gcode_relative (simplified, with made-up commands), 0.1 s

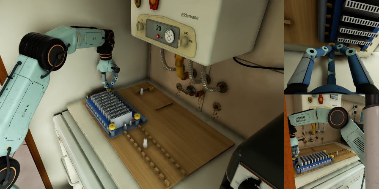R 491 296 83, -1 -3 -100, -93 38 0, 2, tips 0 -9 146, 9 4 146, -8 4 146. Base. Camera 118 -526 580, 50 69 -53, 82 -58 1

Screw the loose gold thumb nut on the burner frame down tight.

G91 G1 X0.0 Y0.0 Z0.0 A-0.2 B-0.6 C-11.6 S6.1
